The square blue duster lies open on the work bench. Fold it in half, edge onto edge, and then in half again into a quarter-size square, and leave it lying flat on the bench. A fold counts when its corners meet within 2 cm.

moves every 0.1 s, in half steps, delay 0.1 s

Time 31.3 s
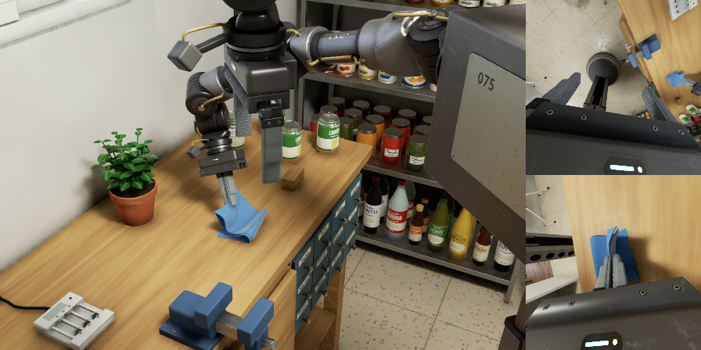C532 R484700534519585450413538531003e519605548 L500591400500600500472500596110e560506364

R527486490503492513500
R521500491502494509500
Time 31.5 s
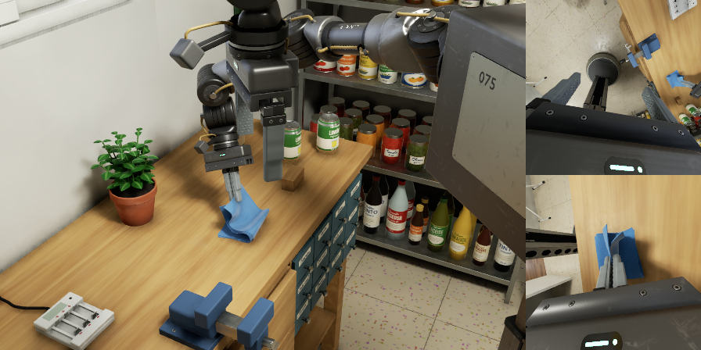C532 R487698534516586452410533529003e526602553 L501591401500600500472500596110e560505364

R512504493501498504500
R505504495
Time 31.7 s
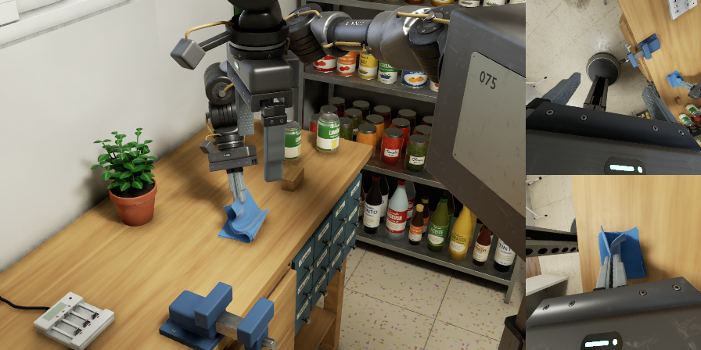C532 R489699533515587453409531528003e528601555 L500591400500600500472500596110e560505364

R502502499500500502500
hold
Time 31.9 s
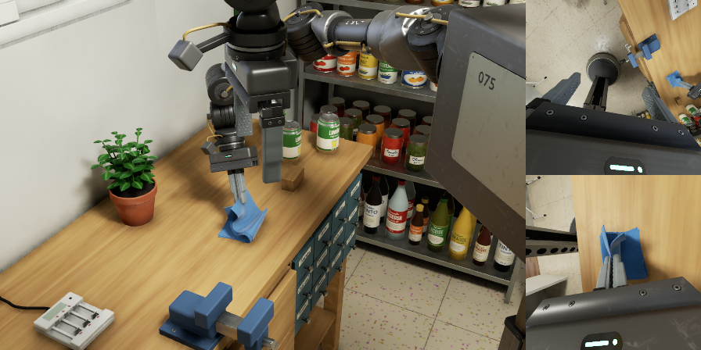C532 R489699532515587453409531528003e529601555 L500591400500600500472500596110e560505364

hold
hold
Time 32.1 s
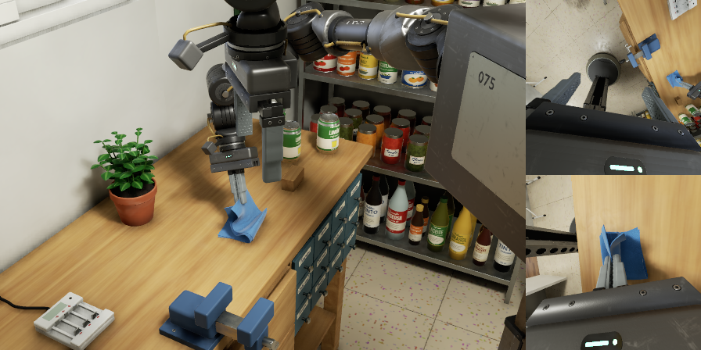C532 R489699533514587452409531528003e529601555 L500591401500600500472500596110e560505364

hold
R505484497503500505500
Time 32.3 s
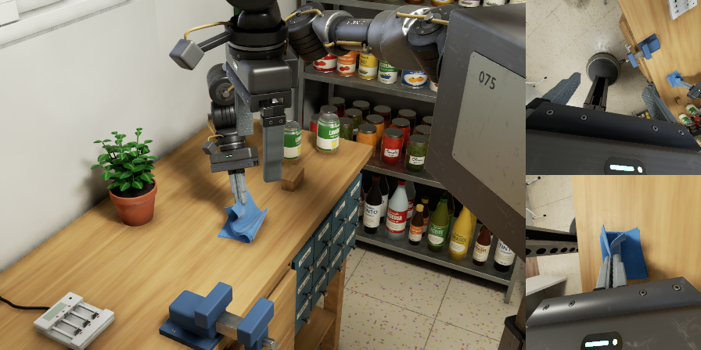C532 R489699533514587452409531528003e529601555 L500591400500600500472500596110e560505364

R511468496505500512500
R524450495508500520500
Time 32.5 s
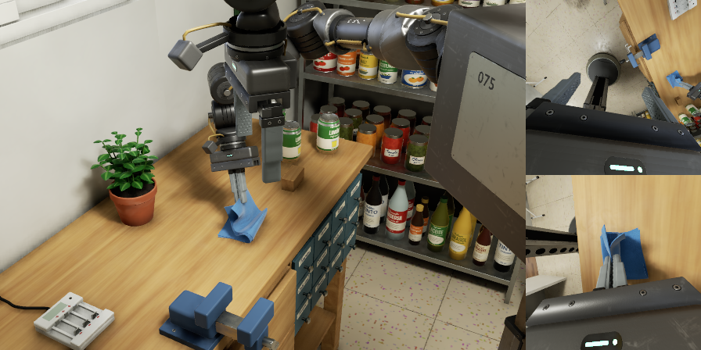C532 R490697532512588454408527529003e533598558 L500591400500600500472500596110e560505364

R535440490508500527500
R549442485509500531500
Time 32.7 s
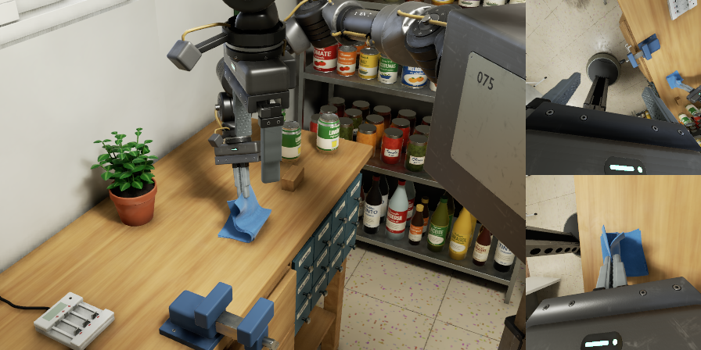C532 R493691532505590457406519529003e541591563 L500591401500600500472500596110e560505364

R557454478508498535500
R563480476508498535500
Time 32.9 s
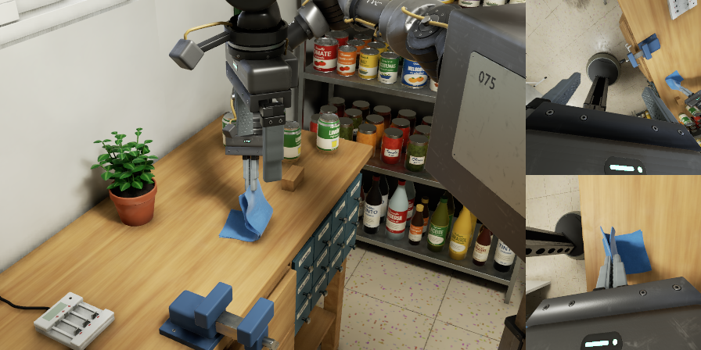C532 R498686530494592460405507530003e549582567 L501591401500600500472500596110e560505364

R565500476508500535500
R563518478507500530500
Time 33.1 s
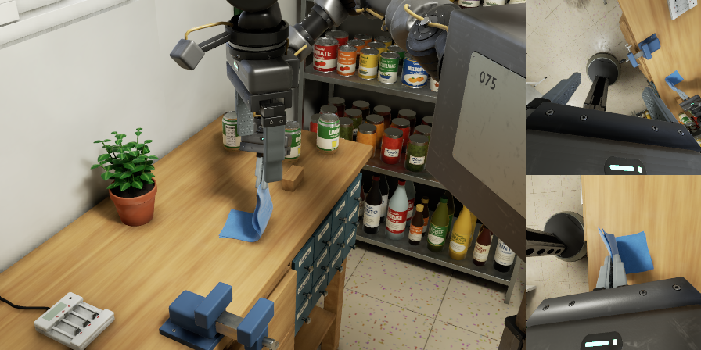C532 R504686527484591463404495529003e555576568 L500591400500600500472500596110e560505364

R556526482508500527500
R542528487506500520500
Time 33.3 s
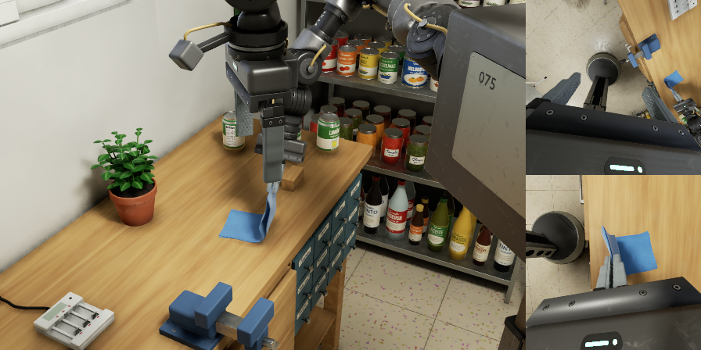C532 R510688525476590465405486529003e558574569 L500591400500600500472500596110e560505364

R525522491505500514500
R511512496503500507500
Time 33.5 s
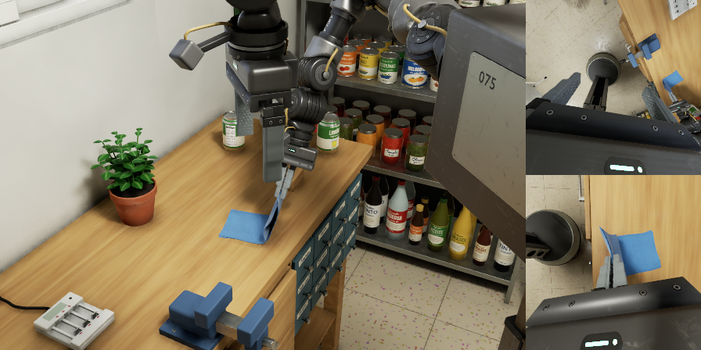C532 R513691525471590467406480529003e558574569 L500591400500600500472500596110e560505364

hold
R500500500
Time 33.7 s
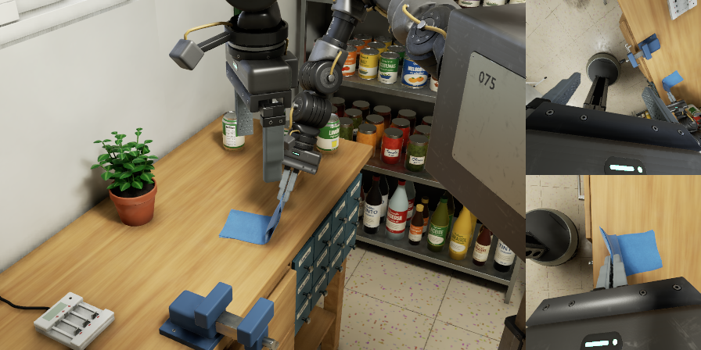C532 R513691525470590467406479529003e558575569 L500591400500600500472500596110e560505364

hold
hold
R500500498
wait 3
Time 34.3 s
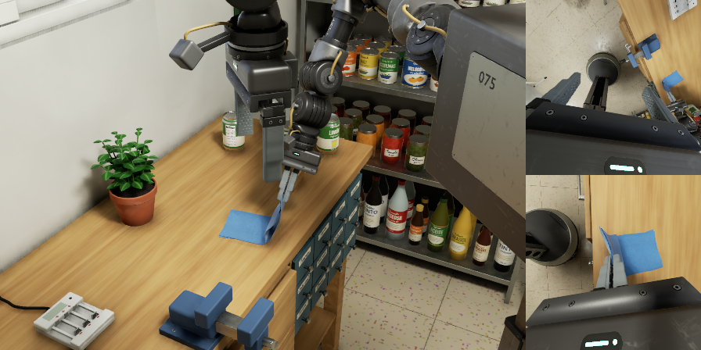C532 R513691525470590467406479529003e558575569 L500591400500600500472500596110e560505364

R489500502497500495500
R476500507495498488500
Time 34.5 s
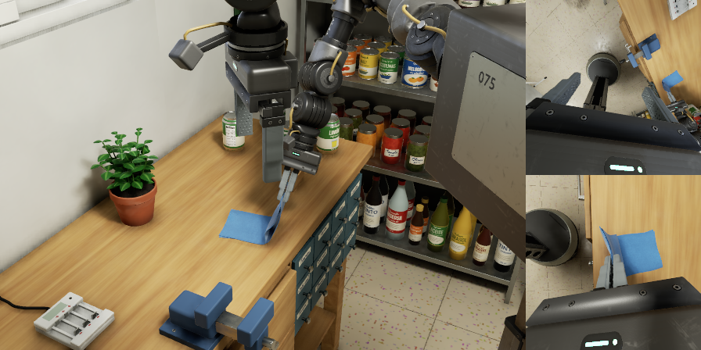C532 R513691525471590466406480529003e558575569 L500591400500600500472500596110e560505364

R456504512492498480500
R440506519492498471500
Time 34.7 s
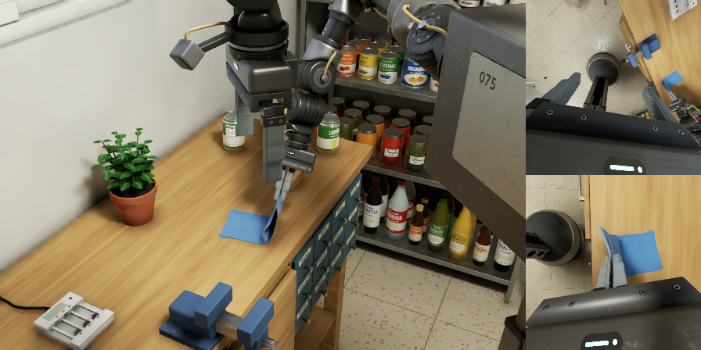C532 R509692526477590464405487528003e556577569 L501591400500600500472500596110e560505364

R431512521492498465500
R428520524491496461500
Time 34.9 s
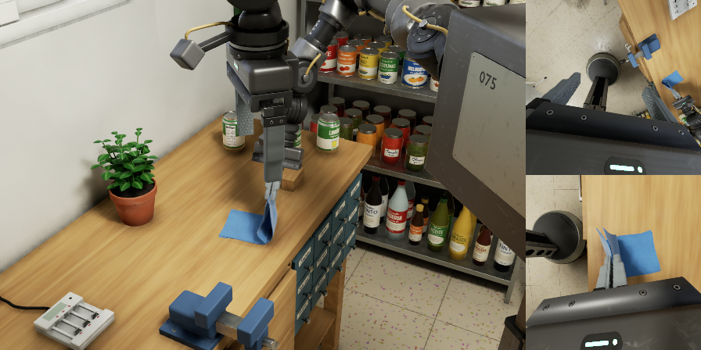C532 R502693528487591461404498528003e551582567 L500591400500600500472500596110e560505364

R431530521489496458500
R434538519489498458500
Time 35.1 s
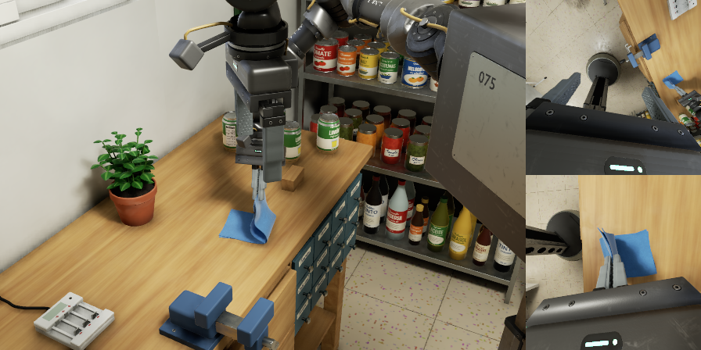C532 R496695530500591457404512526003e543590564 L500591400500600500472500596110e560505364

R445542514490498463500e386590426
R458546511491498467500e378576409
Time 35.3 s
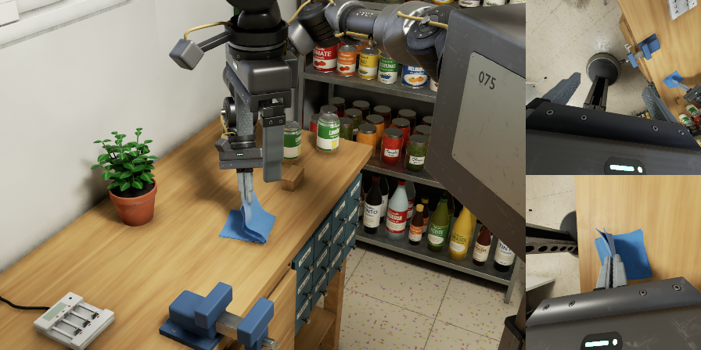C532 R490699532512588454407526526003e532599558 L500591401500600500472500596110e560505364

R467544509494498472500e377564395
R478544507495498476500e385566378
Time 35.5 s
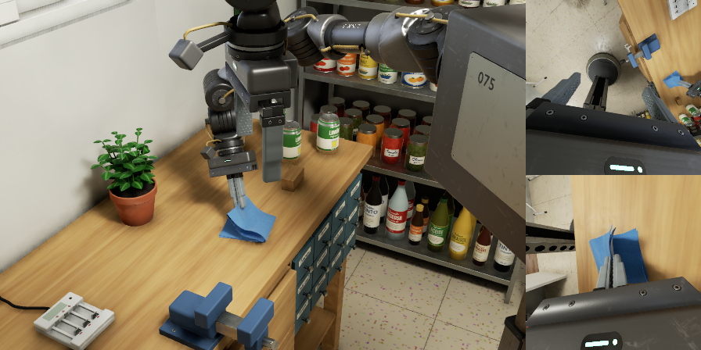C532 R487704533521585451410536524003e520606548 L500591401500600500472500596110e560506364

R478538507498498483500e403572370
R479534509500500490500e438570391
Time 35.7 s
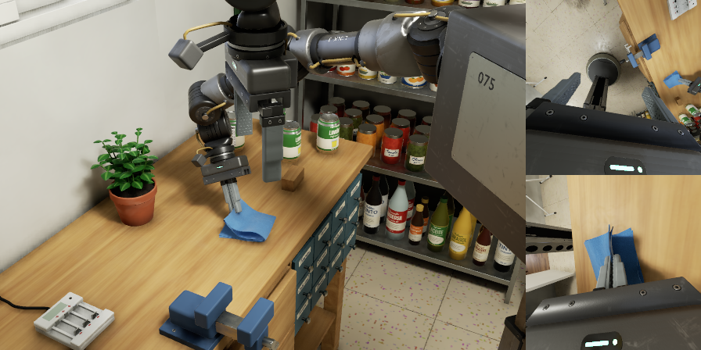C532 R485708533526582449413542524003e510612535 L500591400500600500472500596110e560505364

R482524508501498494500e468554427
R495514505501498496500
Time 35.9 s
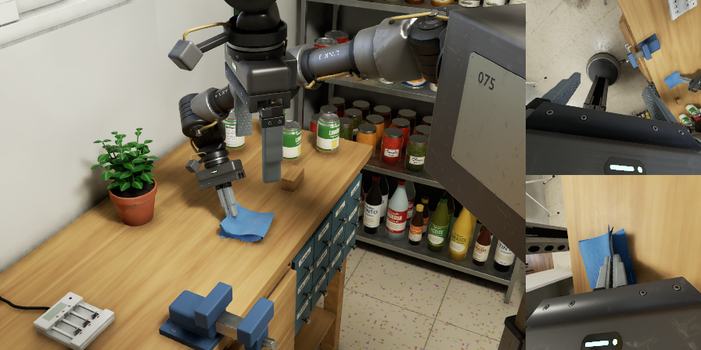C532 R483710534528582450414544524003e507618527 L500591400500600500472500596110e560505364

hold
hold
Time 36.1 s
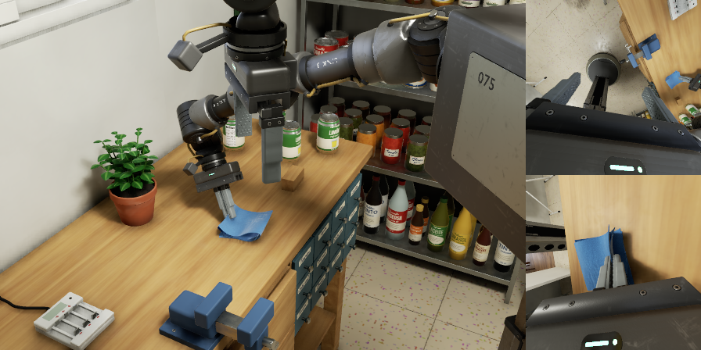C532 R482711534529582450414545523003e506619526 L500591400500600500472500596110e560505364

hold
hold
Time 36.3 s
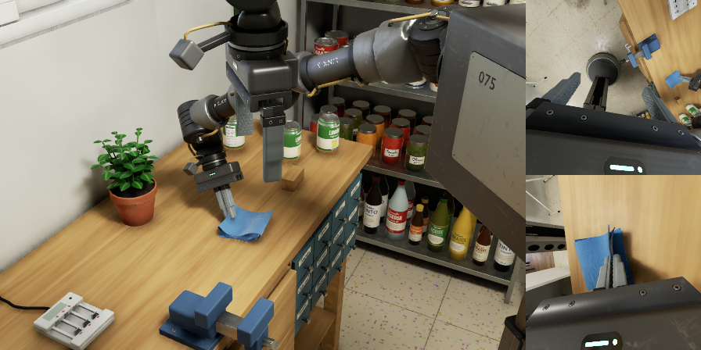C532 R483711534529582450414545523003e506619526 L500591401500600500472500596110e560505364

hold
R500500500500500498513
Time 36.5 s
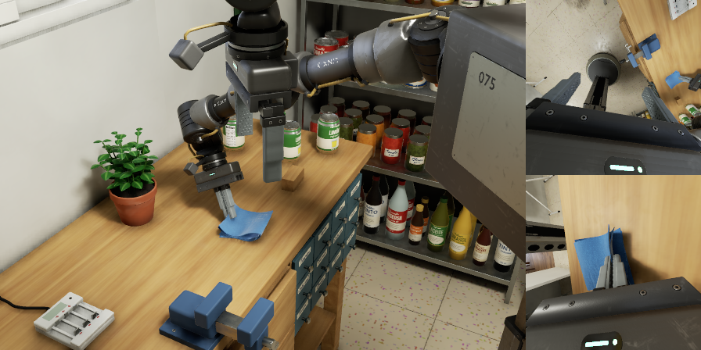C532 R482711534529582450414545523003e506619526 L500591400500600500472500596110e560505364

hold
R500496500500500500514
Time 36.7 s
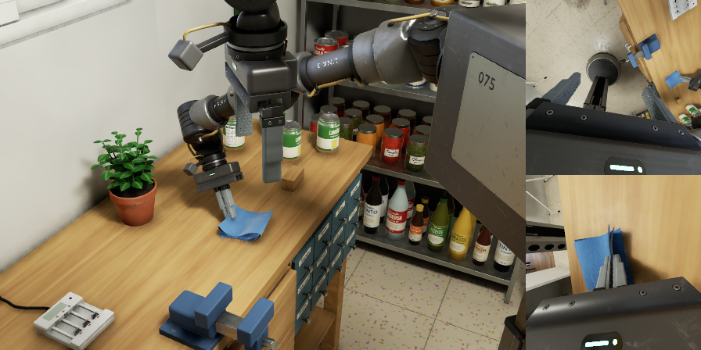C532 R482711534530582450414545523005e506620526 L500591400500600500472500596110e560505364

R500490502
R496484507500500500503
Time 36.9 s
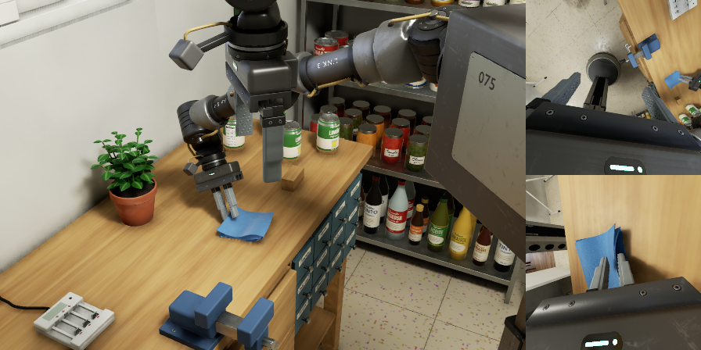C532 R482710534529582450414545523017e506619526 L500591400500600500472500596110e560505364

R492472515
R487460521500500502510
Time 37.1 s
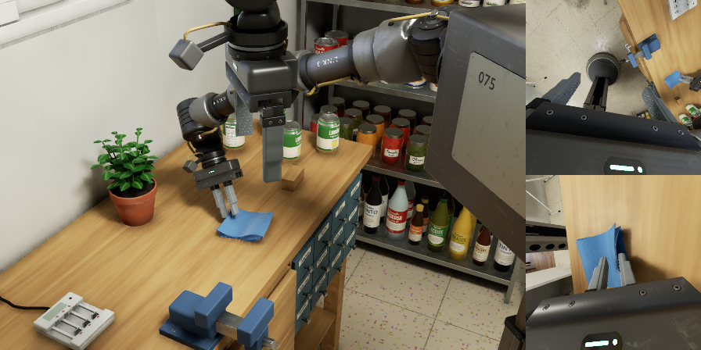C532 R482708535529582450414545523020e506618527 L500591400500600500472500596110e560505364

R492444527501500506500
R499434529502500511515
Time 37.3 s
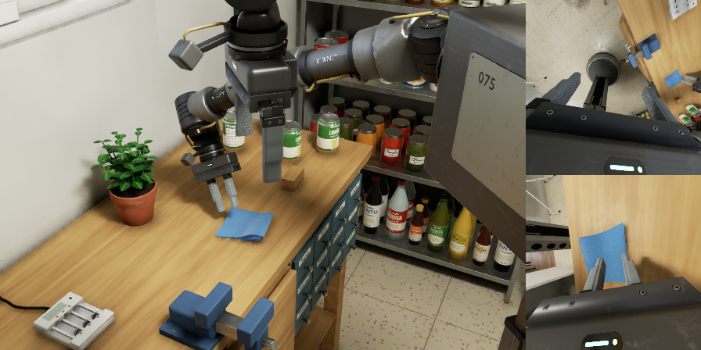C532 R480703538528582450413544523030e505614529 L500591400500600500472500596110e560505364

R512430526503500515500e541418586
R520432521504498517500e576414613
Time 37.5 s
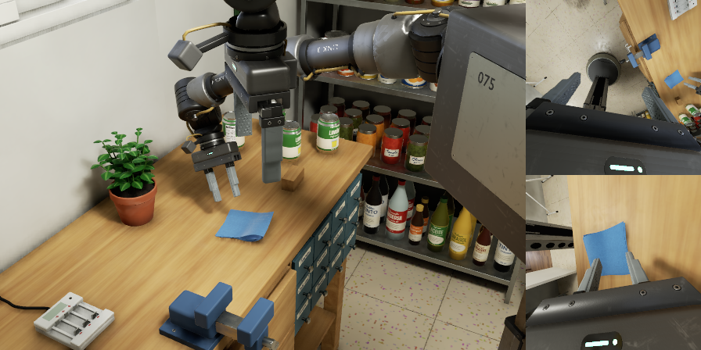C532 R481697541524584451411539524045e508606536 L500591400500600500472500596110e560505364

R520434519506498518515e596420613
R521440517506500518500
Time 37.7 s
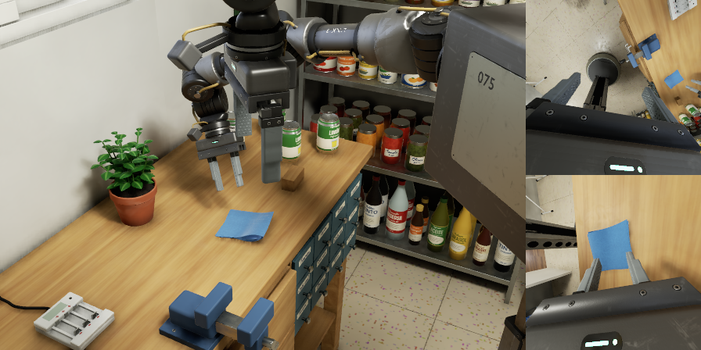C532 R483690543519586453409533524059e518598548 L500591400500600500472500596110e560505364

R516456512503500515511
R509470506502500511500
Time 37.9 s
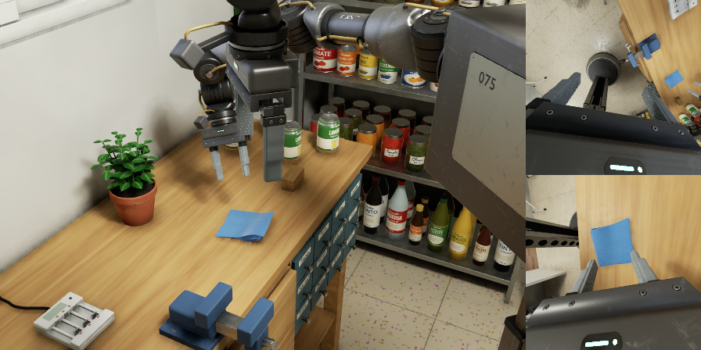C532 R485686544514588454407528525070e526593555 L501591401500600500472500596110e560506364

R504486501
hold
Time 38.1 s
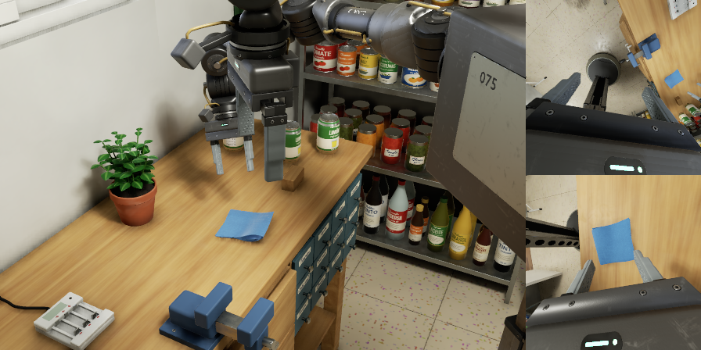C532 R486684545512588455407526525070e529592557 L500591400500600500472500596110e560506364

R500500500
hold
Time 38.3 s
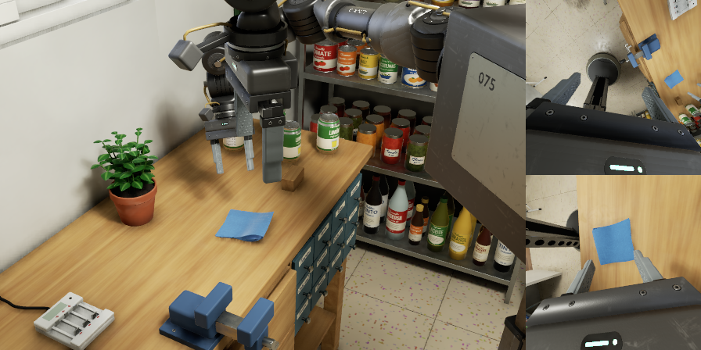C532 R485684544512588455407526525070e529592557 L500591400500600500472500596110e560506364

hold
hold
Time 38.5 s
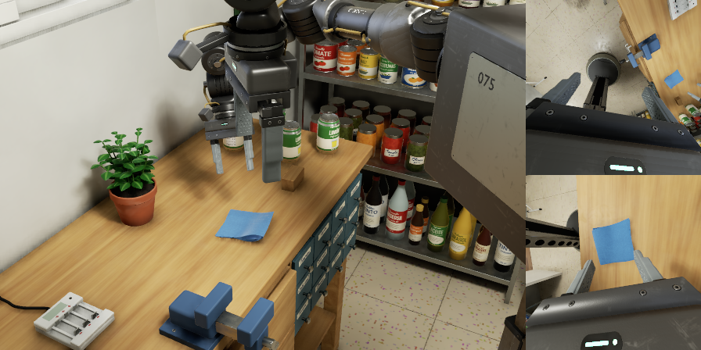C532 R485684545512588454407526525070e529592557 L500591401500600500472500596110e560506364

hold
hold
hold
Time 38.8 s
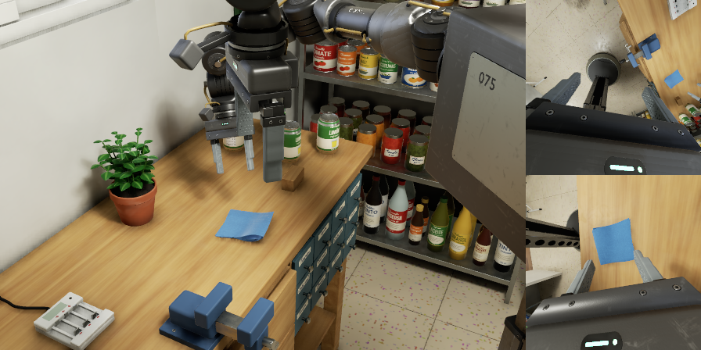C532 R486684545512588454407526525070e529592557 L500591400500600500472500596110e560506364

hold
hold
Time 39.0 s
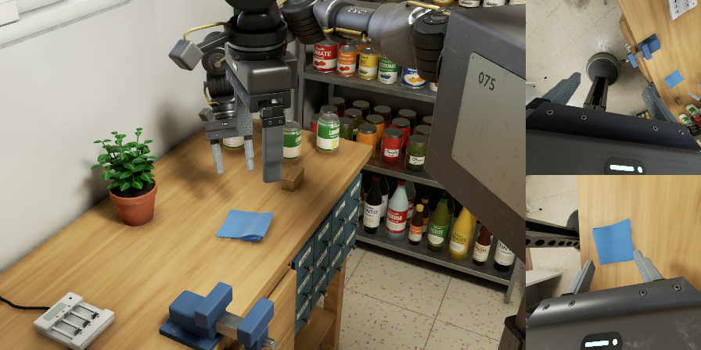C532 R485684545512588454407526525070e529592557 L500591400500600500472500596110e560506364

hold
hold
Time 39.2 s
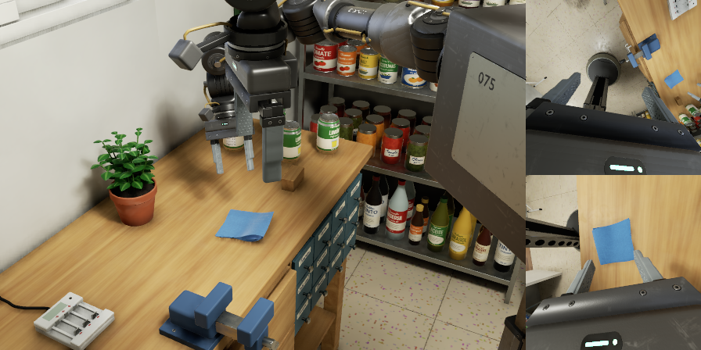C532 R486684545512588454407526525070e529592557 L500591401500600500472500596110e560506364

hold
hold
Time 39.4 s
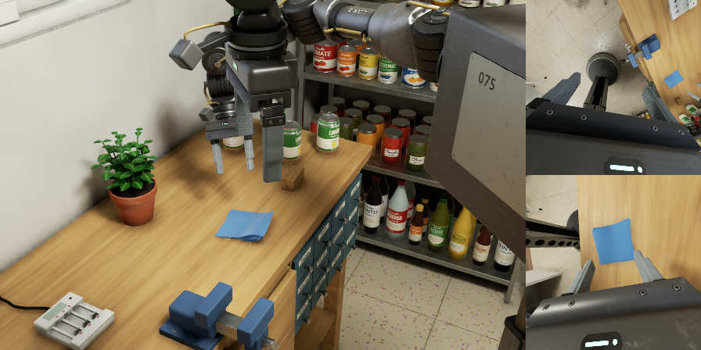C532 R486684545512588454407526525070e529592557 L500591400500600500472500596110e560506364

hold
hold
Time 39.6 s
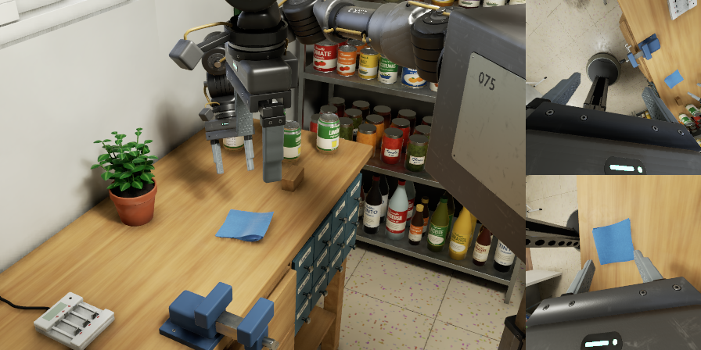C532 R486684545512588454407526525070e529592557 L500591400500600500472500596110e560506364

done
